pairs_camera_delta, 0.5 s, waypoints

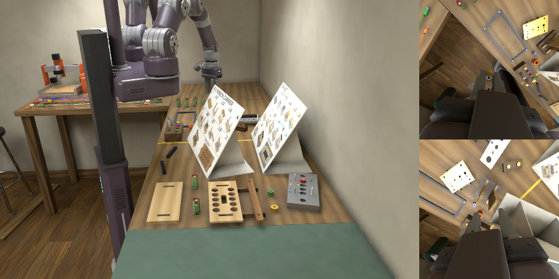R 14 -241 1656, 4 92 38, 75 23 -62, 42. L -257 -415 1825, 3 92 38, 59 29 -76, 19. Base. Camera 1488, -3 -92 -39

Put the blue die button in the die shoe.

R: position x=-88 y=+60 z=+47 rotation rx=+0.5 ry=+0.2 rz=+0.4 | L: position x=+0 y=-1 z=+0 rotation rx=+0.2 ry=+0.5 rz=+0.4 grip=-10 | base forward=+0 left=+0 turn_left=+0.0
